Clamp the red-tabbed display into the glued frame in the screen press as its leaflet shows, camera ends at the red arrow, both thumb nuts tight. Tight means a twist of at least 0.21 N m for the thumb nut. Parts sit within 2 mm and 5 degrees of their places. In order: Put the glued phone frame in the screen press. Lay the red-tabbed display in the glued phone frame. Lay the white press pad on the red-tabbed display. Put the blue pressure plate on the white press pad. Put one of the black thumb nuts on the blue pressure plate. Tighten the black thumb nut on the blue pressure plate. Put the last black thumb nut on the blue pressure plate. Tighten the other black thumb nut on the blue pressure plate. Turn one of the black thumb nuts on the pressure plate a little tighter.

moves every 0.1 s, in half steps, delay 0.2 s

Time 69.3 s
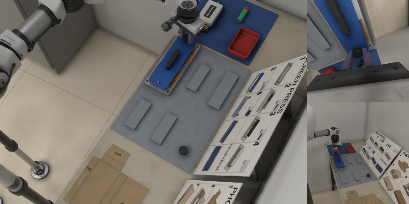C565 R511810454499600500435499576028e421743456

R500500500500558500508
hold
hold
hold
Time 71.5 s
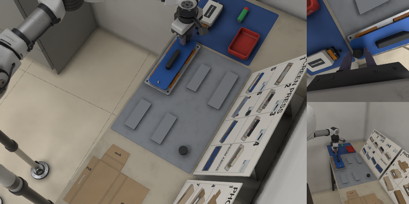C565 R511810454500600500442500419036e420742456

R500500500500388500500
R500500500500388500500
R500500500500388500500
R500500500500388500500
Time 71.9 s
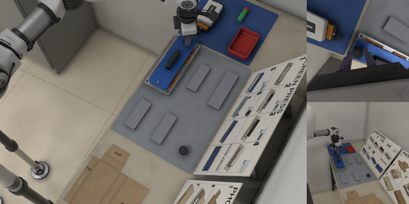C565 R511810454500600500521500402036e421741456

R500500500500388500500
R500500500500388500500
R500500500500388500500
R500500500500388500500
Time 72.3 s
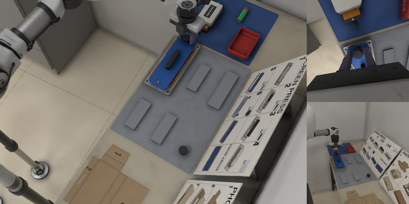C565 R511810455500600500587500450036e421739455

R500500500500388500500
R500500500500388500500
R500500500500388500500
R500500500500394502500
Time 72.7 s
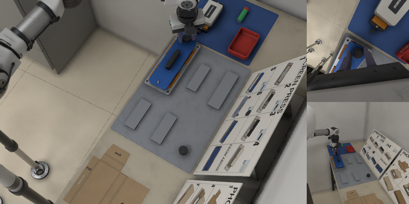C565 R511810454500600500595500530036e421738455

R500500500500406502485
R500498500500444500500
R500498500500488498500
R500500500500538500500
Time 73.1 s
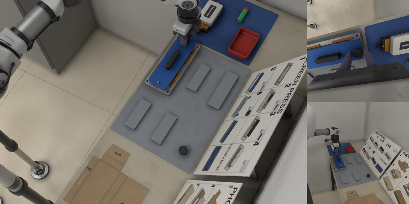C565 R511810454499600500542500591036e421736455

R500500500500576500500
R500500500500600500500
R500500500500610500500
R500500500500612500490
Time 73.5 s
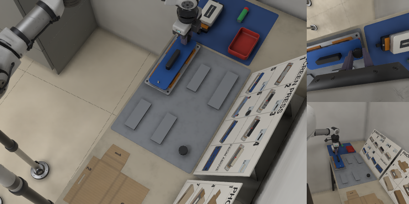C565 R511810454500600500564500577027e421736455

R500500500500612500500
R500500500500612500500
R500502500500612500500
R500502500500612500500
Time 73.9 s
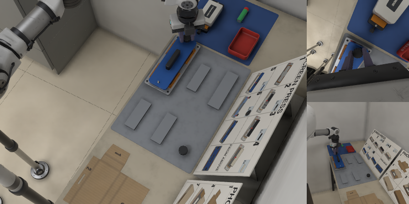C565 R511810454500600500600500506027e421738455

R502502500500612500500
R502502500500612500500
R502502500500612500500
R502502500500612500500
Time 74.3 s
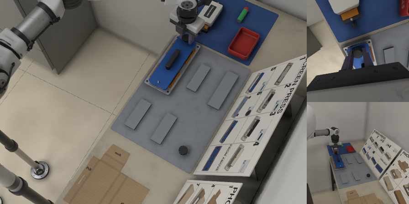C565 R511810454500600500572500430027e421739455

R502502500500612500500
R502502500500612500500
R502502500500612500500
R502502500500612500500
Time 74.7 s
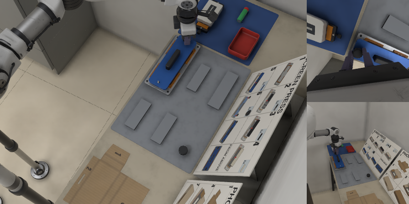C565 R511810454500600500497500400027e421740456

R502502500500612500500
R502502500500614500500
R502502500500614500500
R500502500500612500500
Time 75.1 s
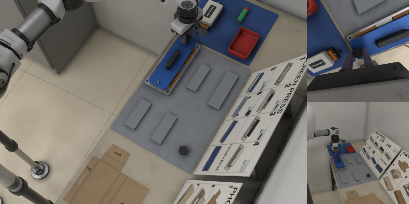C565 R511810455500600500417500444027e420742456

R500502498500612500500
R500502498500612500500
R500502498500612500500
R500502500500612500500
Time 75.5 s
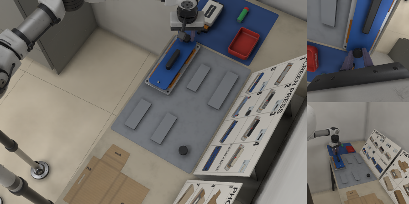C565 R511810455500600500401500513027e420742456

R500502500500612500500
R500502500500606500500
R500502500500594500515
R500502500500558500509
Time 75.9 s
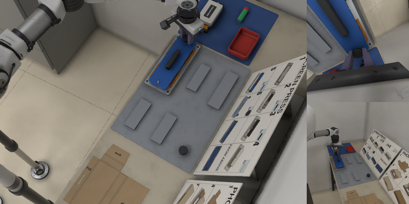C565 R511810455500600500443500582027e420743456

hold
hold
hold
hold
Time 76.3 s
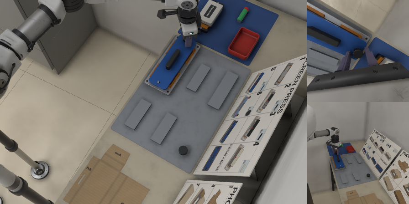C565 R511810454500600500484500599042e420743456

hold
hold
R500500500500460500500
R500500500500418500500
R500500500500398500500
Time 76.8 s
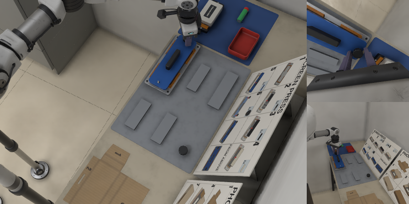C565 R511810454500600500481500598036e420743456

R500498500500392500500
R500500500500388500500
R500500498500388500500
R500500500500388500500
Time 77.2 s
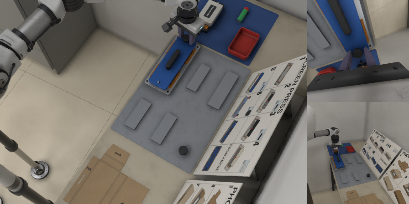C565 R511810455500600500418500558036e420742456

R500500500500388500500
R500500500500388500500
R500500500500388500500
R500500500500388500500
